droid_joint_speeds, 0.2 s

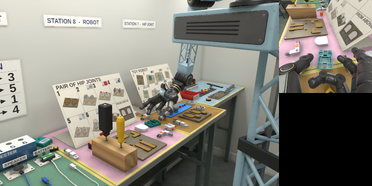R joints 19 84 1 82 -129 -57 106, 646 7 59, -15 75 -65, 98 19 -1, 76, tips 0 -51 176, 30 90 178, 0 49 178, -30 -25 119. Torso joints 820. Camera -384 599 510, 87 -42 -27, -43 -90 1

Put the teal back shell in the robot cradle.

[-0.01, 0.07, -0.01, -0.07, 0.02, 0.00, 0.00, 0.50, 0.000, 0.000, 0.000, 0.000, 0.000, 0.000, 0.000, 0.000, 0.000, 0.000, 0.000, 0.000, 0.000]
